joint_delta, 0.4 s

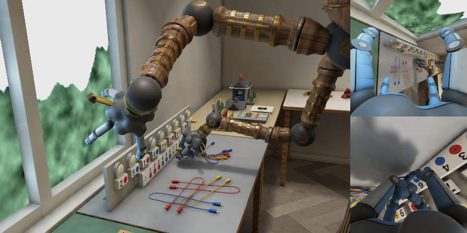R joints -6 8 5 92 -1 -60 1, 786 -228 40, 64 0 -76, 76 0 64, 0, tips 0 18 152, 14 -1 177, 0 -24 110, -12 1 176. L joints -5 103 112 104 -61 -114 57, 704 455 439, 61 -61 -51, 56 -13 82, 195, tips 0 110 179, 110 0 179, 0 -110 179, -110 0 179. Torso joints 424. Base. Camera 186 1275 747, 37 -88 -29, -93 -38 -3

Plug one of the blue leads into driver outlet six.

R484532498465442491590500t500504495i483501490m500498504r517500489 B500500500
